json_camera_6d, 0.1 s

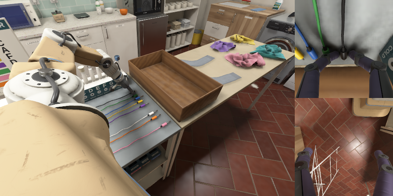R 496 371 101, 0 72 69, -57 -57 59, 126, tips 0 -74 146, 0 74 147. L -98 -42 867, 38 45 81, -58 -57 59, 19, tips 0 18 146, 0 -18 146. Base. Head 55 44. Camera 589, 0 -72 -70
{"right": {"position": [0.496, 0.371, 0.101], "rotation": [-0.820, 0.398, -0.411, -0.572, -0.569, 0.590], "gripper": 0.126, "thumb": [0.000, -0.074, 0.146], "index": [0.000, 0.074, 0.147]}, "left": {"position": [-0.098, -0.042, 0.867], "rotation": [-0.723, 0.689, -0.049, -0.580, -0.566, 0.586], "gripper": 0.019, "thumb": [0.000, 0.018, 0.146], "index": [0.000, -0.018, 0.146]}, "base": [0.000, 0.000, 0.000], "head": [0.961, 0.767]}

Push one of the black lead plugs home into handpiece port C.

{"right": {"position": [0.496, 0.371, 0.101], "rotation": [-0.820, 0.398, -0.412, -0.573, -0.569, 0.591], "gripper": 0.126, "thumb": [0.000, -0.074, 0.146], "index": [0.000, 0.074, 0.147]}, "left": {"position": [-0.097, -0.039, 0.869], "rotation": [-0.725, 0.687, -0.054, -0.579, -0.565, 0.587], "gripper": 0.021, "thumb": [0.000, 0.019, 0.146], "index": [0.000, -0.019, 0.147]}, "base": [0.000, 0.000, 0.000], "head": [0.959, 0.767]}
